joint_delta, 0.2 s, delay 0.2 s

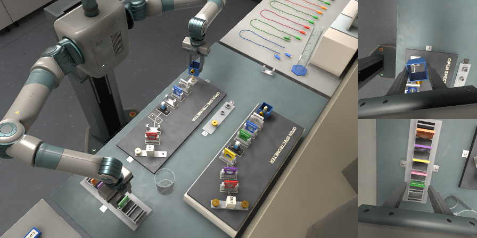R joints 111 59 -120 94 -80 77 -149, 605 -454 79, -1 0 -100, 0 100 0, 67. L joints 85 60 -78 137 94 -97 1, 425 276 113, 1 0 -100, 97 25 1, 52. Torso joints 752. Base. Camera 1043 -646 1243, -35 45 -82, 78 62 0

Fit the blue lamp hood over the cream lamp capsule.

L483495498512487505371496 B500500500
